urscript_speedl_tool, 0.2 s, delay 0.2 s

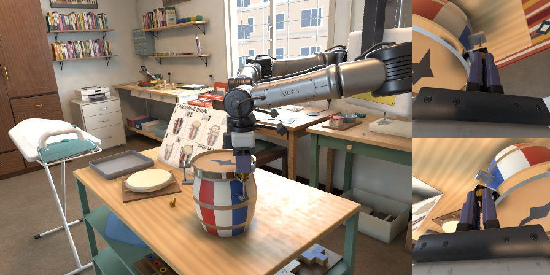R 97 309 940, 0 100 0, 1 0 -100, 8. L 76 309 737, 0 100 0, -7 0 -100, 3. Base. Camera 536, -2 29 96, 100 7 0

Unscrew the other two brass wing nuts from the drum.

speedl(in_tool([0.001, -0.005, 0.000, 0.00, 0.00, 1.98]), a=5) # right
rq_move(132) # right
speedl(in_tool([0.000, 0.000, 0.000, 0.00, 0.00, 1.99]), a=5) # left
rq_move(132) # left
set_base([0.000, 0.000, 0.00])
